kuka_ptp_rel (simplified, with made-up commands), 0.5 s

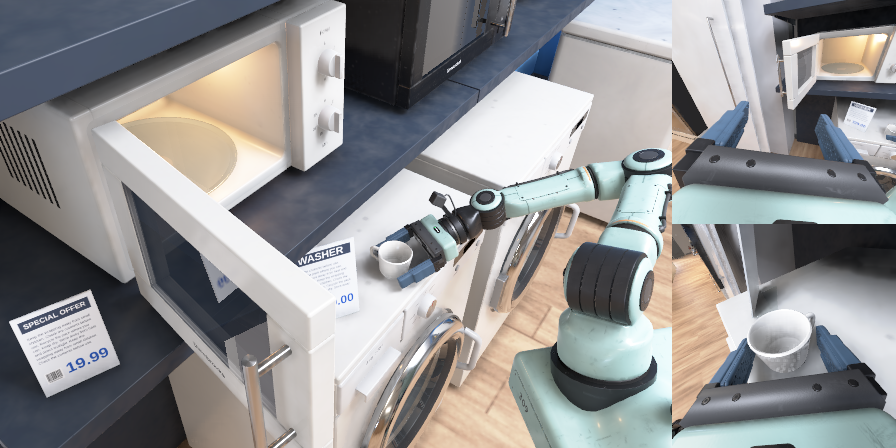R joints -41 -77 -95 128 -18 21 88, 236 -431 875, 91 25 -34, 26 -96 0, 86. L joints 9 -63 -10 135 46 49 90, 186 226 1295, 89 -43 -13, -45 -85 -27, 94. Torso joints 336. Camera 480 364 1692, -12 -75 -65, -99 15 1

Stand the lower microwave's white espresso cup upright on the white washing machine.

R: PTP_REL {A1 9.08, A2 3.87, A3 3.68, A4 0.69, A5 1.89, A6 7.25, A7 0.05}
